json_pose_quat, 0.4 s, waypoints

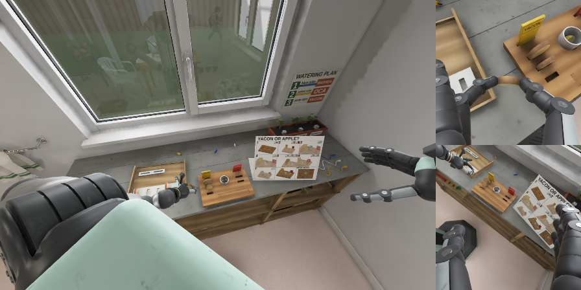R 513 -185 1296, 21 72 -66, 98 -10 20, 126, tips 0 -75 145, 23 74 147, 0 74 147, -23 74 147. L 381 392 876, 67 12 -73, 19 -98 0, 29, tips 0 25 145, 23 -92 138, 0 -22 146, -23 -89 140. Base. Head 31 46. Camera 121 42 1636, 59 36 -72, 52 -85 0
{"right": {"position": [0.513, -0.185, 1.296], "rotation": [0.202, -0.650, -0.639, -0.358], "gripper": 0.126, "thumb": [0.000, -0.075, 0.145], "index": [0.023, 0.074, 0.147], "middle": [0.000, 0.074, 0.147], "ring": [-0.023, 0.074, 0.147]}, "left": {"position": [0.381, 0.392, 0.876], "rotation": [0.033, -0.927, -0.087, -0.363], "gripper": 0.029, "thumb": [0.000, 0.025, 0.145], "index": [0.023, -0.092, 0.138], "middle": [0.000, -0.022, 0.146], "ring": [-0.023, -0.089, 0.140]}, "base": [0.000, 0.000, 0.000], "head": [0.548, 0.804]}

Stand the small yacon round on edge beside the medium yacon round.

{"right": {"position": [0.514, -0.186, 1.295]}, "left": {"position": [0.423, 0.316, 0.869], "rotation": [0.113, -0.884, -0.287, -0.351], "gripper": 0.015, "thumb": [0.000, 0.022, 0.144], "index": [0.023, -0.094, 0.137], "middle": [0.000, -0.018, 0.145], "ring": [-0.023, -0.093, 0.137]}}
